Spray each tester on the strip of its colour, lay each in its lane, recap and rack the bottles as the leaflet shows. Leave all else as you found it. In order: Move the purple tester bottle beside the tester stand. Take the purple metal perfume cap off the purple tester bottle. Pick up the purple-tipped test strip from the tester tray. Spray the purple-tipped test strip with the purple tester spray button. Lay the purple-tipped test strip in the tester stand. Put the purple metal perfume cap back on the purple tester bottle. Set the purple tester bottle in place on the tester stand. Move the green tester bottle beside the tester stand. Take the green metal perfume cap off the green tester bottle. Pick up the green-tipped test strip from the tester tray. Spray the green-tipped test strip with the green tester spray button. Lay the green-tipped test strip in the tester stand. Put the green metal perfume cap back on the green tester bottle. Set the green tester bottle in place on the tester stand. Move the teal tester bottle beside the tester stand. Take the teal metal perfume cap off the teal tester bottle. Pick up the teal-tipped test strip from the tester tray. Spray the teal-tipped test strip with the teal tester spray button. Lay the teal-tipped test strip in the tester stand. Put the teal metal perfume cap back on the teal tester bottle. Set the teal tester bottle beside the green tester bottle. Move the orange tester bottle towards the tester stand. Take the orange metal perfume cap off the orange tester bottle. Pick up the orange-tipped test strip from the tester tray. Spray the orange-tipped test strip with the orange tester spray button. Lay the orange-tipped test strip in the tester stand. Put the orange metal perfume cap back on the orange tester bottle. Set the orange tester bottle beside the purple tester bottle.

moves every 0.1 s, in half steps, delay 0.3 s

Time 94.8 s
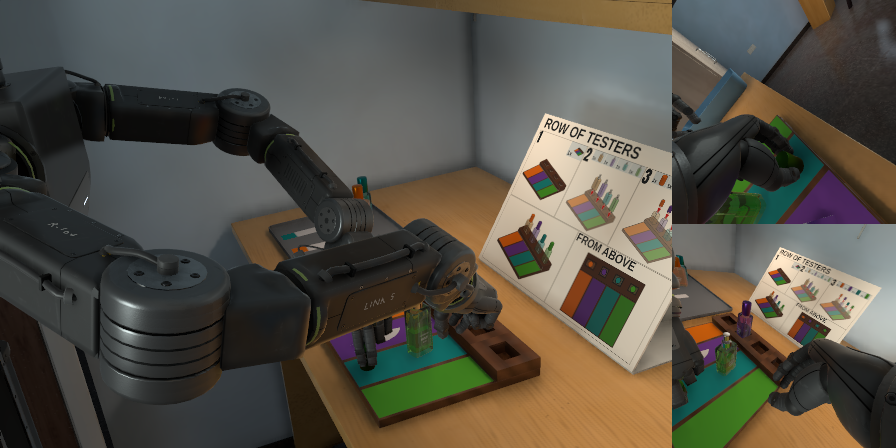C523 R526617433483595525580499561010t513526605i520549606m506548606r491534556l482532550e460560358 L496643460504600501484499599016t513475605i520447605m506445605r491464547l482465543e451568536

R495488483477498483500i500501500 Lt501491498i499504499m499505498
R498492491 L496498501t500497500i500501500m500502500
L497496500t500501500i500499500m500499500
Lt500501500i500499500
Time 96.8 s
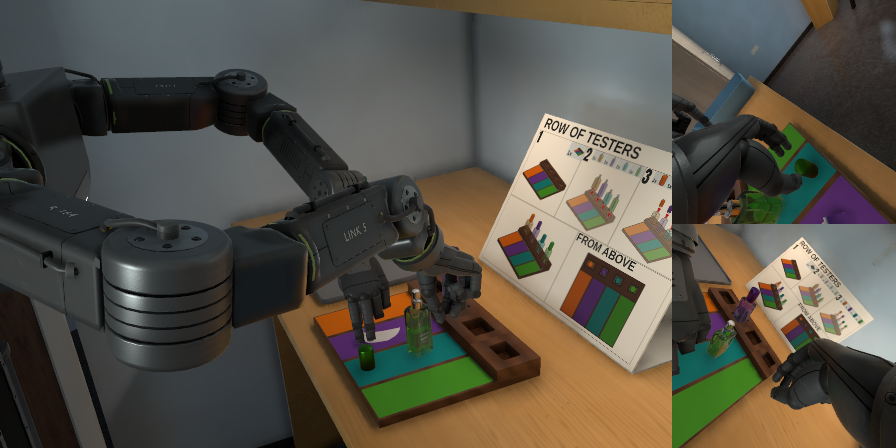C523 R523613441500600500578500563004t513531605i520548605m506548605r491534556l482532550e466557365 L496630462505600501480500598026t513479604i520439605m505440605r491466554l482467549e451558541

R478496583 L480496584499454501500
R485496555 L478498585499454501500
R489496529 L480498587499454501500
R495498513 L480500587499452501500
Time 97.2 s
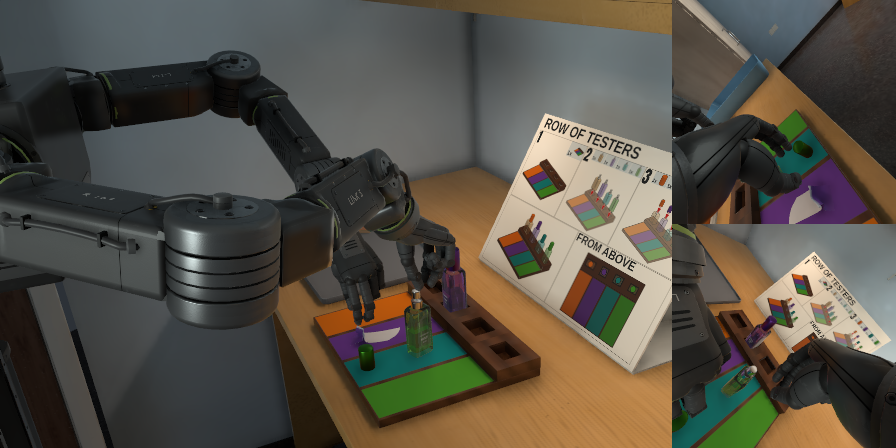C523 R519612461500600500578500563004t513531605i520548605m506548605r491534556l482532550e473558378 L494629473504600502457500590029t513481604i520440605m505440605r491466556l482467550e446552551

L480500587499452501500e442518561
L481500586500452500500e441518557
L481500588500452500500e440516553
L482500587500454500500e440518547
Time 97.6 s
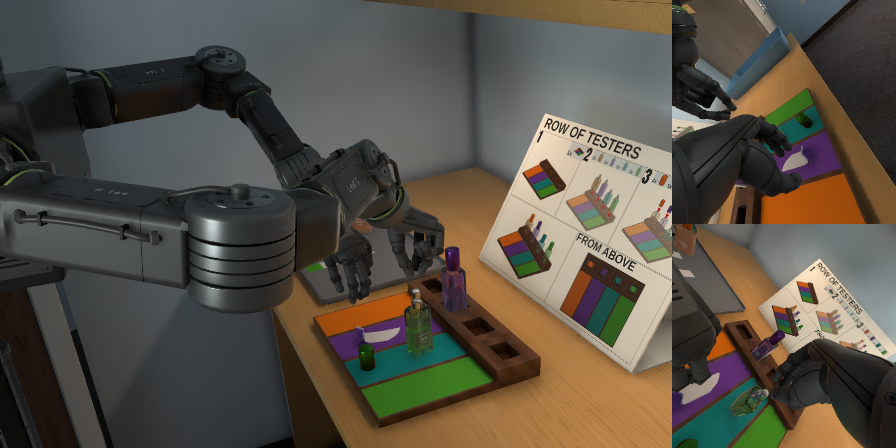C523 R517612467500600500578500562004t513531605i520548605m506548605r491534556l482532550e474559381 L490629488503600502434501575029t513481604i520440605m505440605r491466556l482467550e436554563

L481498588499454501500e439510546
L480498587499454501500
L481498588500452500500
L481500586500452500500
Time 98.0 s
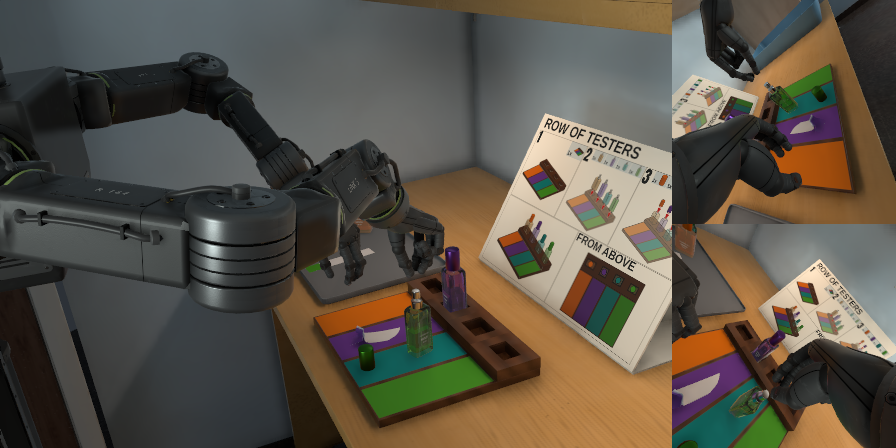C523 R517612467500600500578500563004t513531605i520548605m506548605r491534556l482532550e474559381 L487629503502600502416501554029t513481604i520440605m505440605r491466556l482467550e425556573

L481500586500454500500
L482500587500454500500
L481500588499454501500
L482498587499452501500e454496518
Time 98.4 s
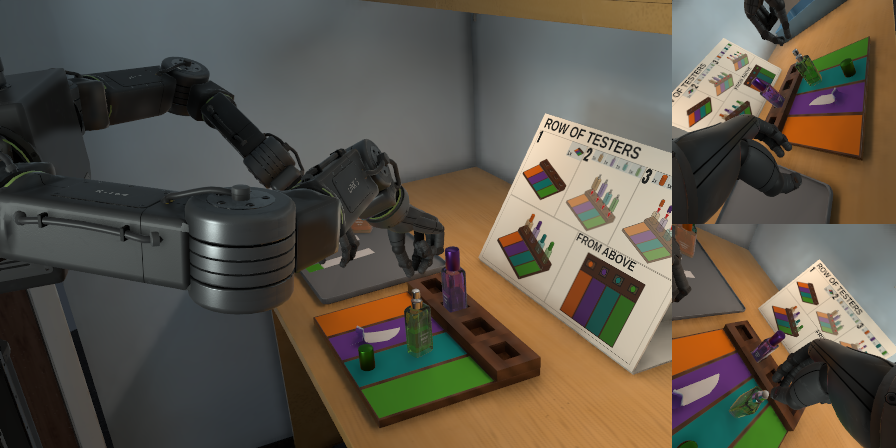C523 R517612467500600500578500563004t513531605i520548605m506548605r491534556l482532550e474559381 L484629518502600501404501528029t513481604i520440605m505440605r491466556l482467550e415558579

L481498586500452500500e457496515
L481498586500452500500e458494514
L481500586500454500500e460496513
L483498581500454500500e466496510
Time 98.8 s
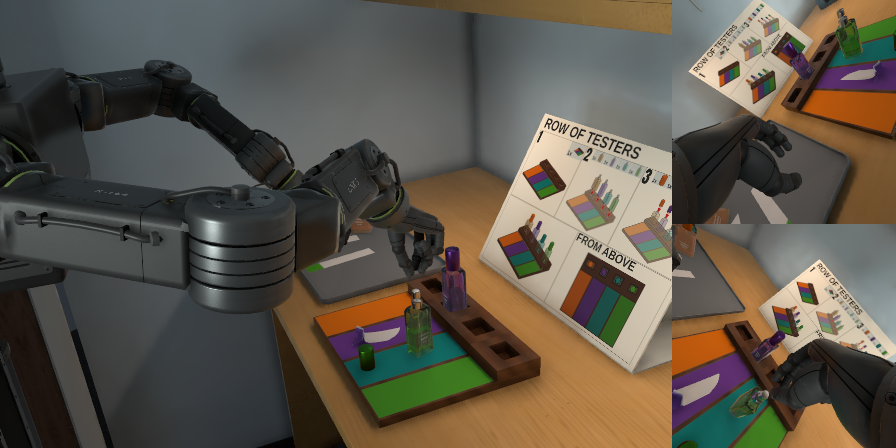C523 R517612467500600500578500563004t513531605i520548605m506548605r491534556l482532550e474559381 L481629534501600501400501501029t513481604i520440605m505440605r491466556l482467550e405557582

L485506569500456500500e479498506
L487520553500462500500
L492534535500472500500
L495540518
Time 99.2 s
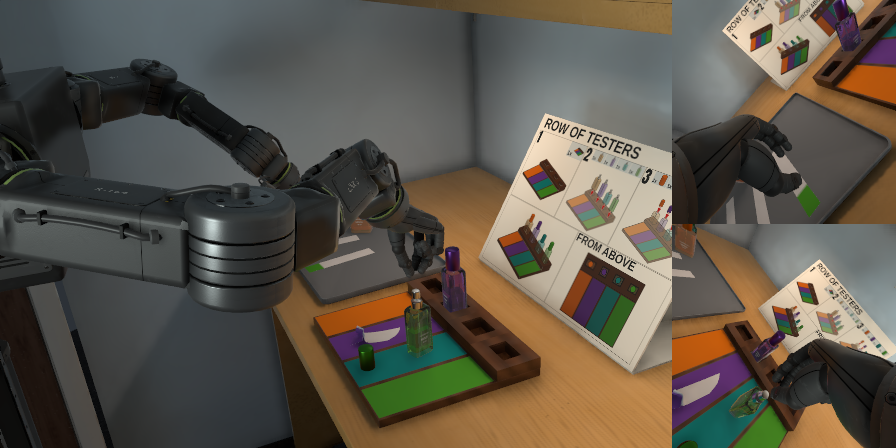C523 R517612467500600500578500563004t513531605i520548605m506548605r491534556l482532550e474559381 L478629548500600500404500474029t513481604i520440605m505440605r491466556l482467550e399557584

L497534506501492501500
hold
L499508499
hold
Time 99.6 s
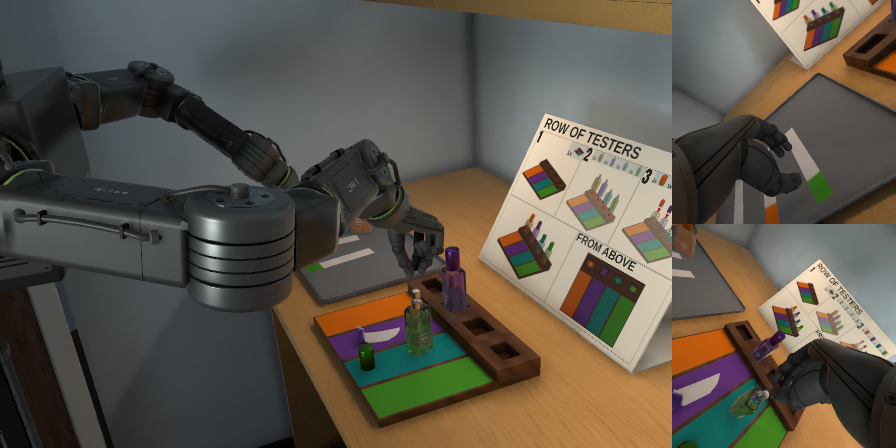C523 R517612467500600500578500563004t513531605i520548605m506548605r491534556l482532550e474559381 L477635554500600500409500459029t513481604i520440605m505440605r491466556l482467550e399559584

hold
hold
hold
hold
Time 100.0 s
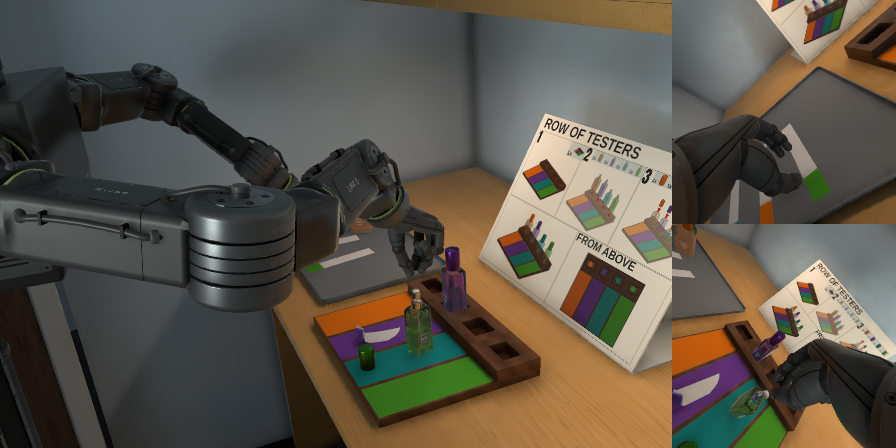C523 R517612467500600500578500563004t513531605i520548605m506548605r491534556l482532550e474559381 L477637554499600500409500458029t513481604i520440605m505440605r491466556l482467550e400559584

hold
hold
R497500497 L499496496
hold
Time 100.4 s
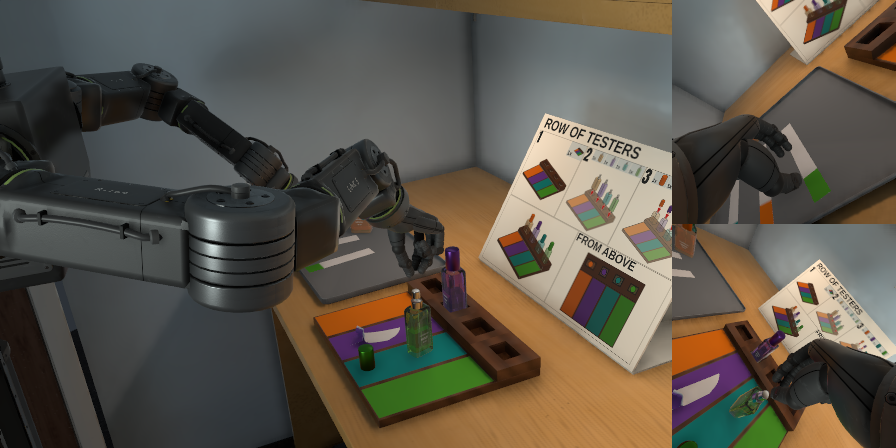C523 R517612467500600500578500563004t513531605i520548605m506548605r491534556l482532550e474559381 L477637554499600500409500458029t513481604i520440605m505440605r491466556l482467550e400559584

hold
hold
L497506497
L497514497
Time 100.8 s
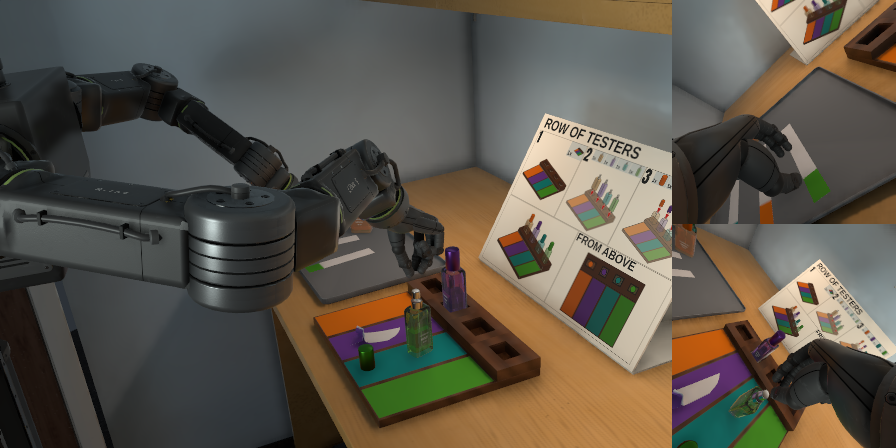C523 R517612467500600500578500563004t513531605i520548605m506548605r491534556l482532550e474559381 L477636554499600500409500458029t513481604i520440605m505440605r491466556l482467550e400559584

L497528497
L497538497
L499544499
L497546497
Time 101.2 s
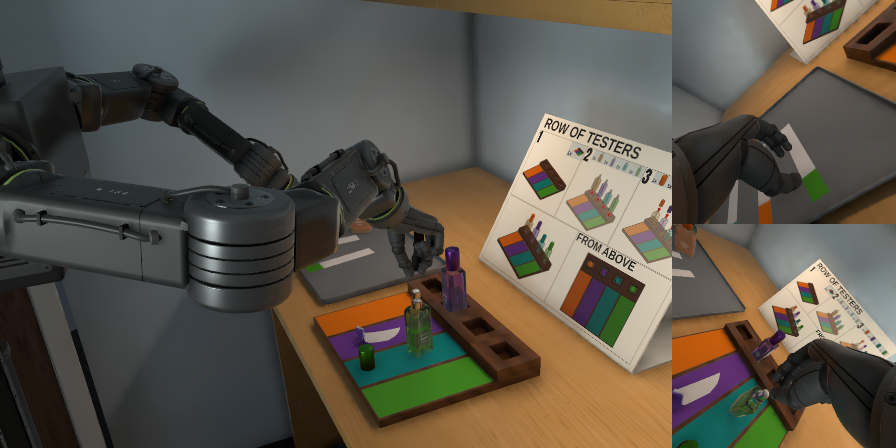C523 R517612467500600500578500563004t513531605i520548605m506548605r491534556l482532550e474559381 L477638554499600500409500458029t513481604i520440605m505440605r491466556l482467550e401560583

L499538499
L497528497
L497516500
hold
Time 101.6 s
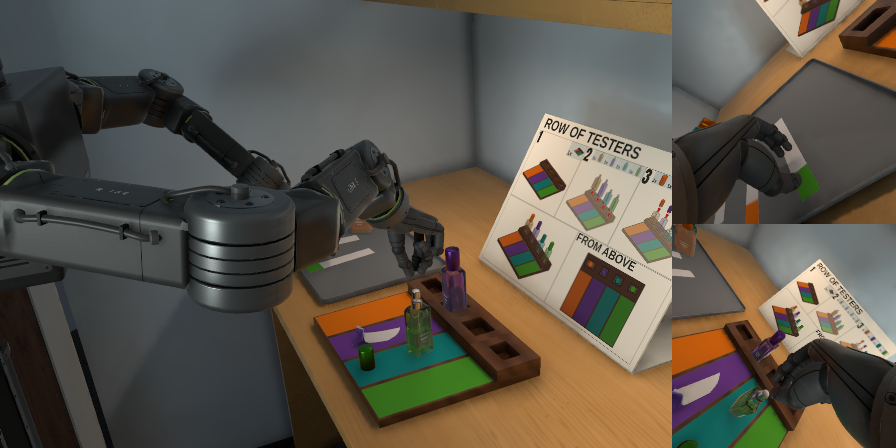C523 R517612467500600500578500563004t513531605i520548605m506548605r491534556l482532550e474559381 L477646554499600500409499458029t513481604i520440605m505440605r491466556l482467550e403564582

hold
Lt500497500i500502500m500502500
L499504499t500495500i500505500m500504500
R499498499 Lm500504500
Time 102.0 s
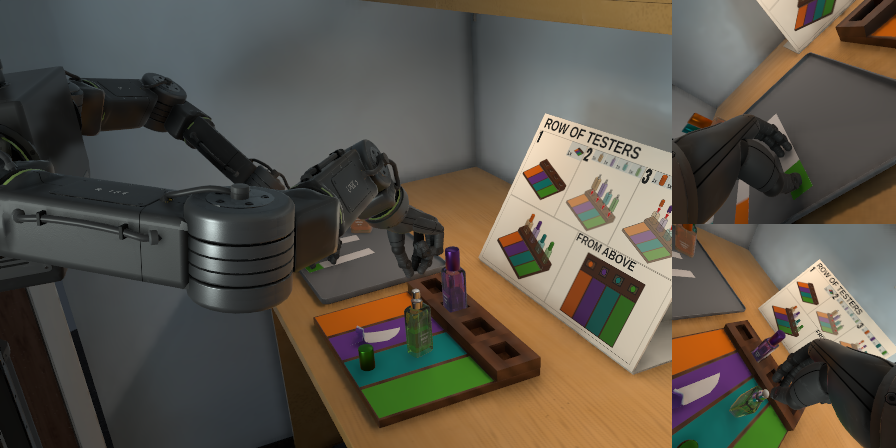C523 R517612467500600500578500563004t513531605i520548605m506548605r491534556l482532550e474559381 L477648554500600500409500458029t513481604i520440605m505440605r491466556l482467550e403565582

Lt500495500i500505500m500504500
Lt500495500i500505500m500504500
Li500505500m500504500
Lt501494500i500505500m500505500
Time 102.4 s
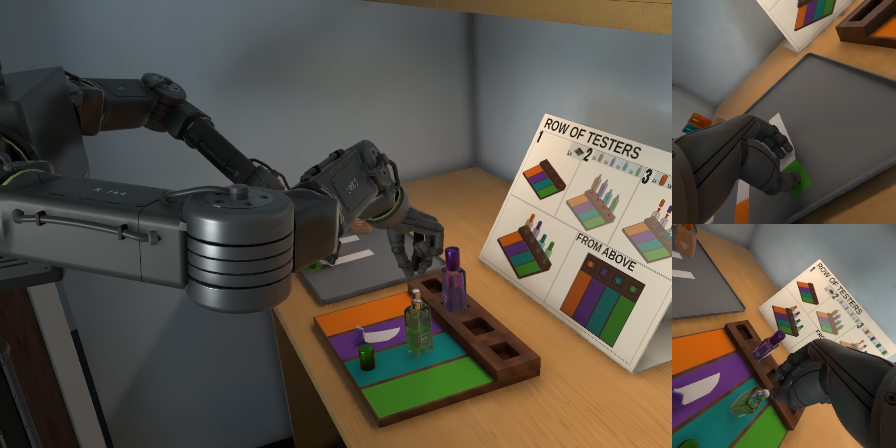C523 R517612467500600500578500563004t513531605i520548605m506548605r491534556l482532550e474559381 L477648554499600500409500458023t512479605i520444605m505443605r491466556l482467550e403565582

Lt501494500i500505500m500505500
Lt501493499i500505500m500505500
Lt501492499i500505500m500505500
R500500500 Lt501492499i500506500m500505500
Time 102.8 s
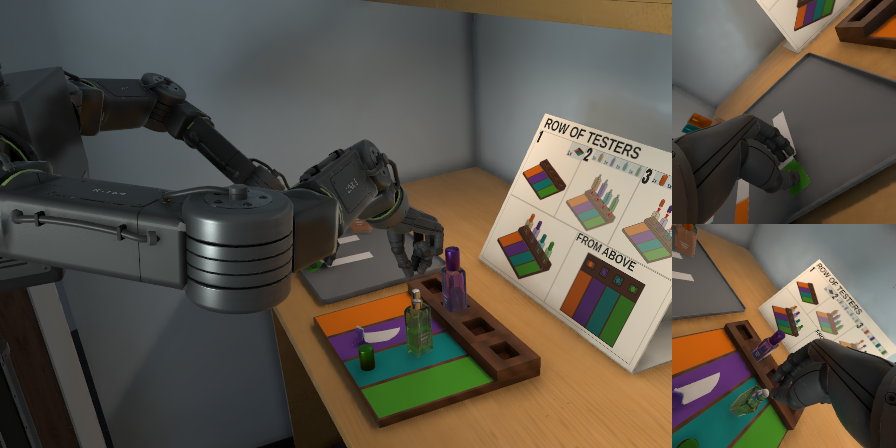C523 R517612467500600500578500563004t513531605i520548605m506548605r491534556l482532550e474559381 L477648553499600500409499458016t512477605i520450605m505449605r491466556l482467550e403565582

Li500506500m500505500
Lt500495500i500506499m500505500
Lt500495500i500505499m500505500
Lt500499500m500506500
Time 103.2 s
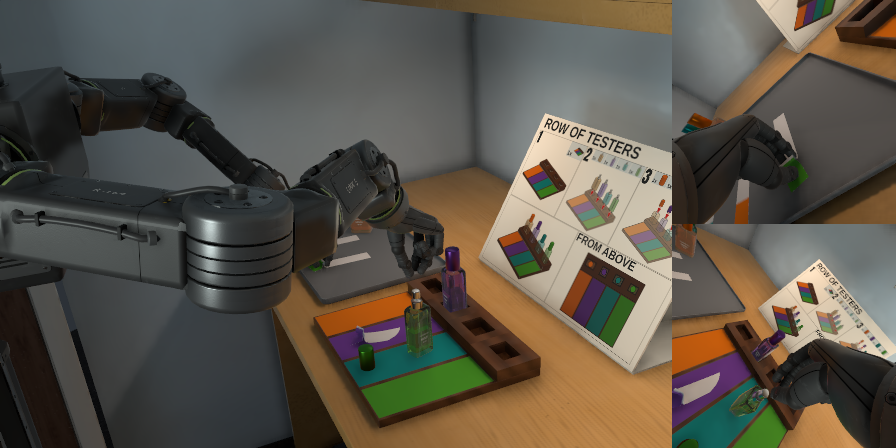C523 R517612467500600500578500563004t513531605i520548605m506548605r491534556l482532550e474559381 L477648554499600500409500458003t512471605i520456606m505454605r491466556l482467550e404565582

L497502500t500495499i498504499m500502499
L497496500t501488496i497506497m500504497r500500499l501500499
L497478500t502482494i496508497m499506496r500500497l501500498
L497458500t502481493i497508496m499508496
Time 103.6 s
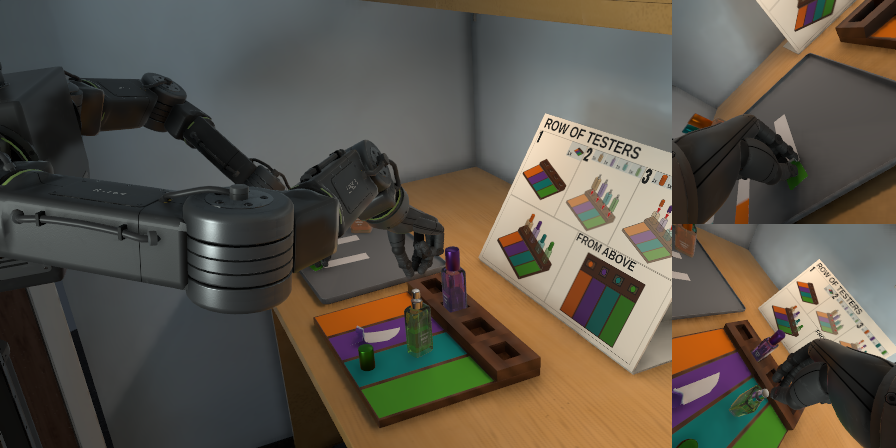C523 R517612467500600500578500563004t513531605i520548605m506548605r491534556l482532550e474559381 L477648554500600500409500458000t512471605i521459605m505459606r491466556l482467550e404565582

L497436500l501500498
L496430498r500500498l501500498e483468511
L499438499r500500498e488472508
L499456499r500500498l500500498e491482505
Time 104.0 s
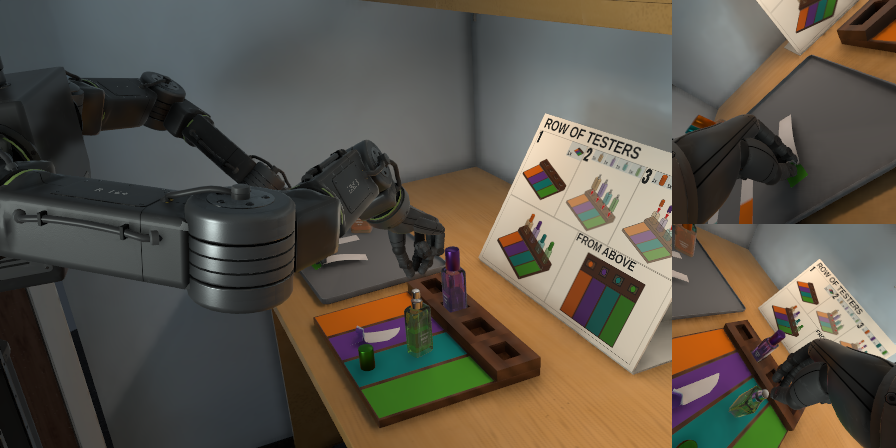C523 R517612467500600500578500563004t513531605i520548605m506548605r491534556l482532550e474559381 L477644554499600500409500458000t512469605i520460605m505459605r491466553l482467548e401562583

L500474497r500500498l500500498e497490503
Lr500500498e499496501
Lr500500498l500500498
Lr500499498
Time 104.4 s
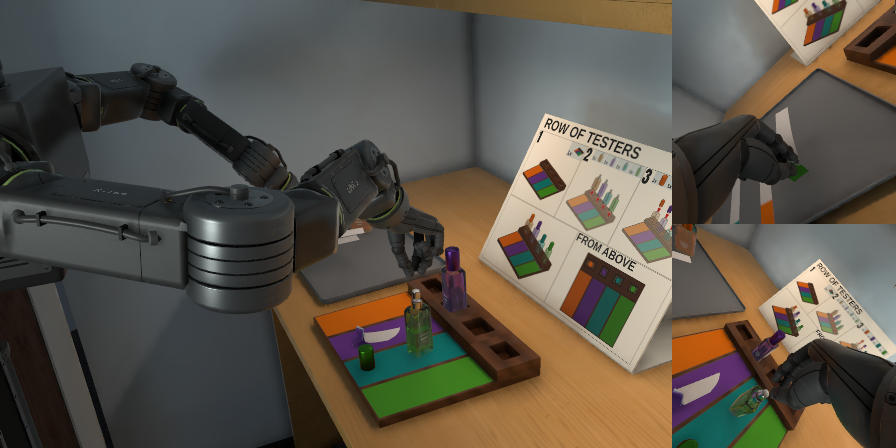C523 R517612467500600500578500563004t513531605i520548605m506548605r491534556l482532550e474559381 L477634554500600500409500458000t512469605i521461604m506459605r492466551l483467546e399559584

Ll500499499
Lr500499499
Lr500499499
L499498493497500497500l500499499
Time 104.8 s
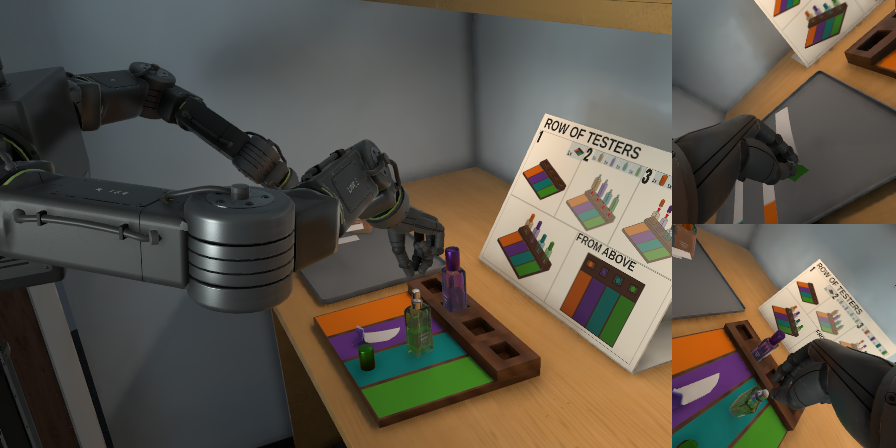C523 R517612467500600500578500563004t513531605i520548605m506548605r491534556l482532550e474559381 L477633554499600500409500458000t512469605i521461604m506459605r492466549l482467544e399559584

L502496485492498497500
L507494463483496494500r500499499
L515492440474494489500
L520490413467492485500
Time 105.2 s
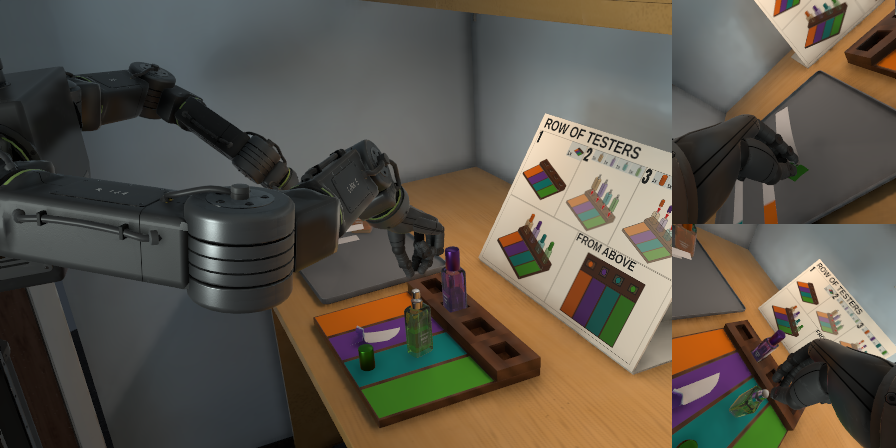C523 R517612467500600500578500563004t513531605i520548605m506548605r491534556l482532550e474559381 L477633553500600499409500458000t512469605i521461604m506459605r492465548l482466543e399559584

L527486394462490483500e539518486
L529484381460490483500e550518481
L531484374460490483500
L531484374460490483500
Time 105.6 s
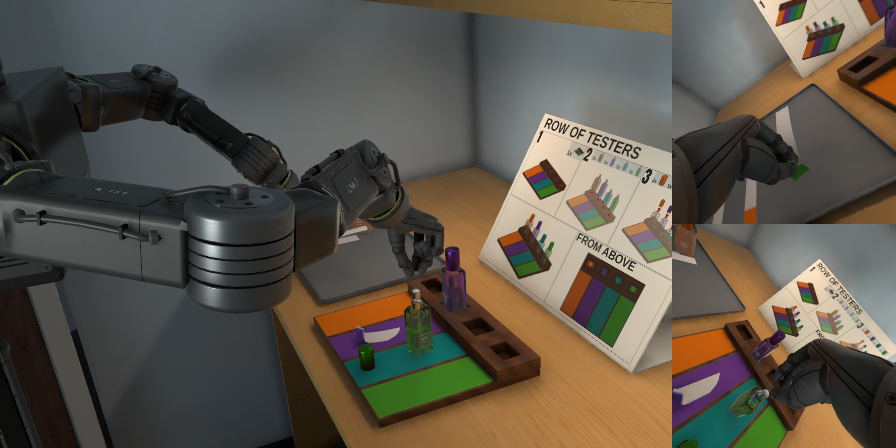C523 R517612467500600500578500563004t513531605i520548605m506548605r491534556l482532550e474559381 L480632542507599484411499455000t512469605i521461604m506459605r492464547l482465543e403561583

L529484372460490483500
L529484372458490481500
L529486372458490481500e554552455
L531486374458490481500e554554450
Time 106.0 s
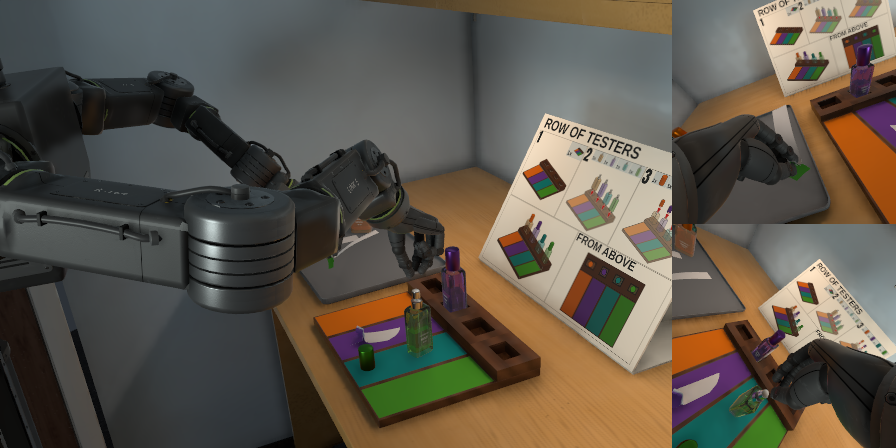C523 R517612467500600500578500563004t513531605i520548605m506548605r491534556l482532550e474559381 L486629521518591463414496450000t512469605i521461604m506459605r492464547l482465543e412566579

L532486372460490483500
R499502499 L530488377460490483500
R497506497 L529488384460490483500
R497512497 L528490398464490484500i497507497e531562436
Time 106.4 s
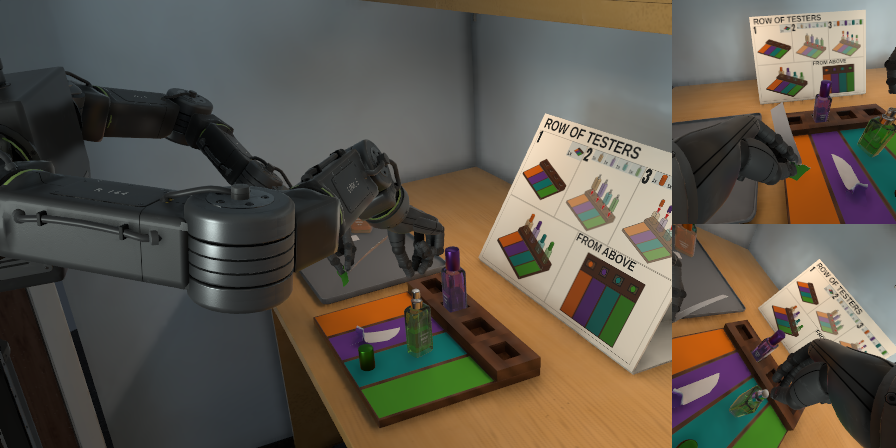C523 R517612467500600500578500563004t513531605i520548605m506548605r491534556l482532550e474559381 L492627499529577444416492446000t512469605i520461604m506459605r492464547l482465543e421575570

R497518497 L531492409469492487500e532550438
R496518498 L530496429481494491500e532534443
R497512500 L525498450
L517498471
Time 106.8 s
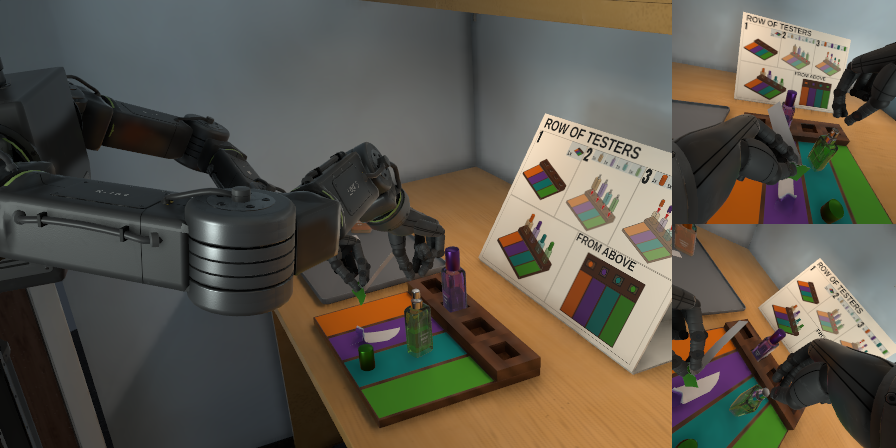C523 R517614466500600500578500563004t513531605i520548605m506548605r491534556l482532550e473560381 L498624479539560430419487443000t512469605i521462604m506459605r492464547l482465543e427586560

L506498486499500499500
hold
hold
hold
